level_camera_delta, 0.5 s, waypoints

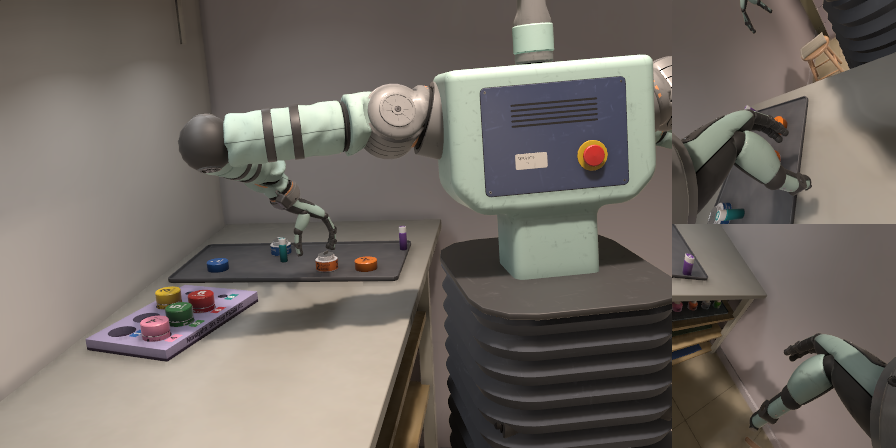R 431 380 1669, 0 100 0, -7 0 100, 81, tips 13 -10 103, 18 89 104, 3 90 105. L -79 455 1572, -1 100 -2, -85 -2 -53, 60, tips 13 -3 104, 20 -75 105, 5 -75 105. Base. Camera 544, -2 25 97, 100 8 0

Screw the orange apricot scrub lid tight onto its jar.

R500501500500500500500t500500500m500500500 L560500550502428500500t500500500i500500500m500500500 B500500500
